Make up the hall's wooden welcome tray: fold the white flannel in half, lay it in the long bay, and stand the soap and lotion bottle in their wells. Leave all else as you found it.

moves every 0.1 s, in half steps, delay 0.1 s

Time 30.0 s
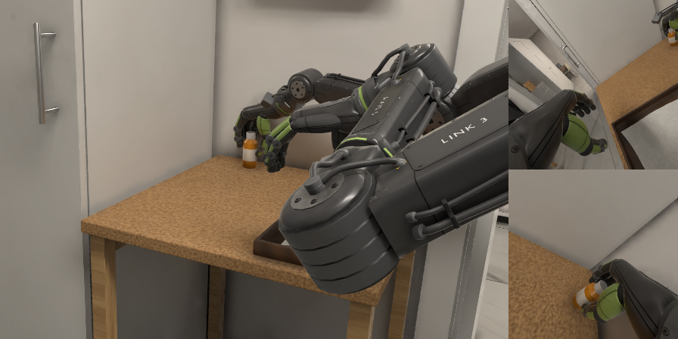C518 R504594576487597519427477564039t515518624i521573625m504573625r488574622l472573609e591554508 L520570444477596516587527459060t515491625i521415626m504416625r488416622l472413609e521557362

Rt500504500i500495500m500495500r500494500l500495500
Rt500505500i500495500m500495500r500494500l500495500
Rt499500500i500495500m500495500r500494500l500495500
Ri499500500m500495500r500494500l501495500
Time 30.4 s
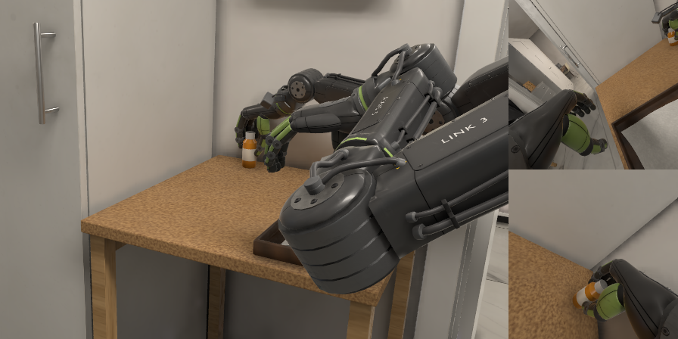C518 R504594576487597519427477564031t515521625i521568626m504567625r488566622l472566609e591554508 L520570444477596516587527459060t515491625i521415626m504416625r488416622l472413609e521557362

Rt500505499i500498499m500499499l501498500
Rt501515497i500494498m500499499
Rt502519496i500491498m500498499
Rm500496499
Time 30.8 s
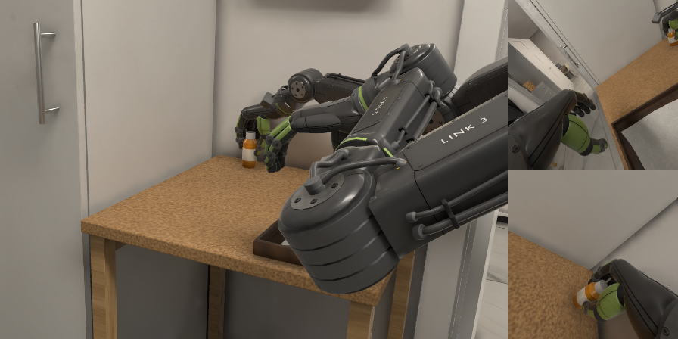C518 R504594576487597519427477564029t515523624i521567625m504566625r488561622l473563609e591554508 L520570444477596516587527459060t515491625i521415626m504416625r488416622l472413609e521557362

R504482493i499490498r500499500
R513460487500498500500i499489497m501494498
R525442480500496500500
R535436470500494500500t502518496i500489497
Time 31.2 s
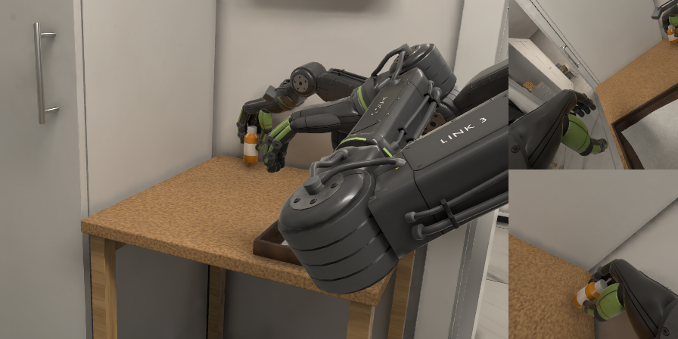C518 R505589575486597519426477563028t515524624i521567626m504566625r488560622l473563609e592555508 L520570444477596516587527459060t515491625i521415626m504416625r488416622l472413609e521557362

R551448457500490500500t502520495i500488497
R569470442500486500500t502522494i499487496m500494497e579544508
R582486432500484500500
R586492428499484499500m500494498
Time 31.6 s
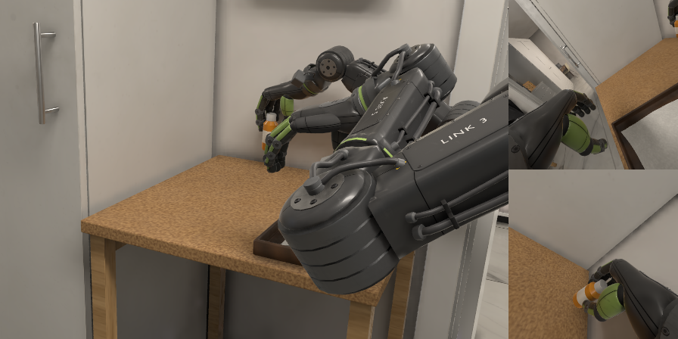C518 R517580565484597519421476557027t515524624i521567625m504565625r488560622l473563609e605563510 L520570444478596516587527459060t515491625i521415626m504416625r488416622l472413609e521557362

R586494428499482499500
R585494426499482499500
R585494426499482499500
R586494428499482499500
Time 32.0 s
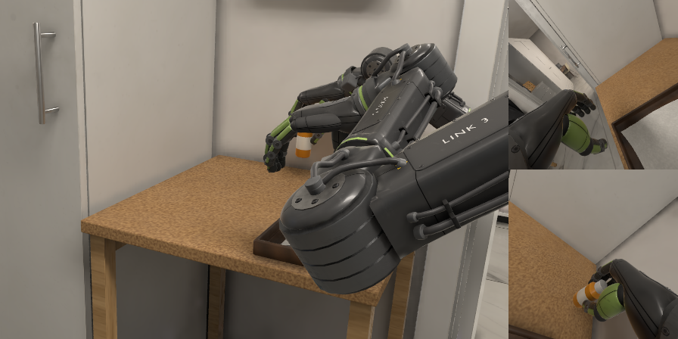C518 R535579549482597517415477546027t515524624i521567625m504565625r488560622l473563609e626571509 L520570444477596516587527459060t515491625i521415626m504416625r488416622l472413609e521557362

R586494428499484499500
R585494429497484500500
R583496431497484500500
R581498433499484499500e585500463
